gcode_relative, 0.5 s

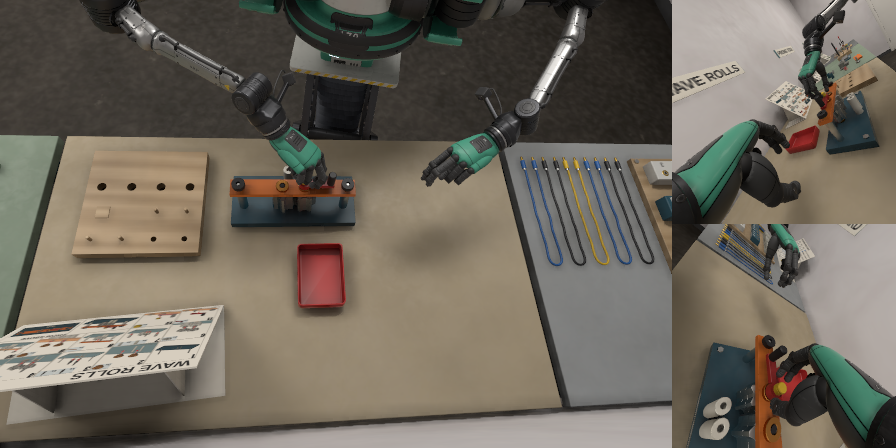R 383 -50 160, 14 3 -99, 33 94 8, 30, tips 15 24 124, 24 69 125, 7 70 125, -10 40 62, -22 40 56. L 338 243 175, 32 -39 -87, -55 67 -50, 50, tips 15 -14 124, 24 -79 126, 6 -79 126, -10 -41 66, -22 -39 59. Base. Camera 827 5 924, -41 3 -91, -13 99 9

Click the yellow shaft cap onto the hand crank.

T1 G91 G1 X-0.7 Y-49.3 Z54.7 A-0.4 B1.3 C-1.6 S30.3
T1 M100 (index) -1.0 -0.9 0.0
T1 M100 (ring) 0.1 -0.3 2.7
T1 M100 (little) -0.2 0.3 2.5
T2 G91 G1 X0.0 Y0.0 Z0.0 A0.0 B0.0 C0.0 S50.2
